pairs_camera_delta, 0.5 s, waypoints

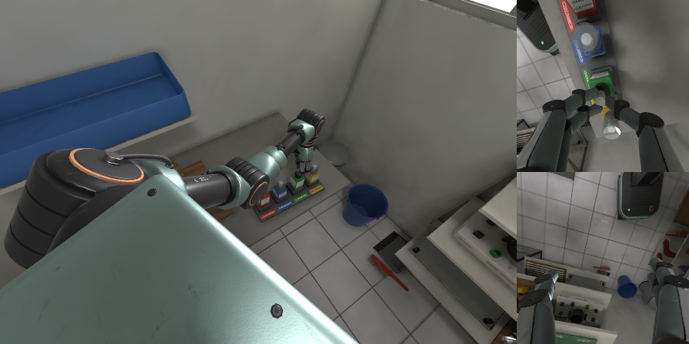R 517 358 368, 0 57 82, -77 -53 37, 126, tips 0 -75 146, 12 74 147, -12 74 147. L 165 -14 871, 2 60 80, -21 -78 59, 5, tips 0 12 145, 12 -14 147, -12 -7 145. Base. Head 40 55. Camera 875, 0 -57 -82

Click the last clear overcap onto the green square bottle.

R: position x=+0 y=+0 z=+0 rotation rx=+0.1 ry=+0.1 rz=+0.0 index index_x=+0 index_y=+0 index_z=+0 middle middle_x=+0 middle_y=+0 middle_z=+0 | L: position x=-49 y=-5 z=-19 rotation rx=+0.9 ry=-14.0 rz=-21.0 grip=+41 thumb thumb_x=+0 thumb_y=+20 thumb_z=+0 index index_x=+0 index_y=-18 index_z=-1 middle middle_x=+0 middle_y=-24 middle_z=+1 | base forward=+0 left=+0 turn_left=+0.0 | head pan=-0.1 tilt=+0.0
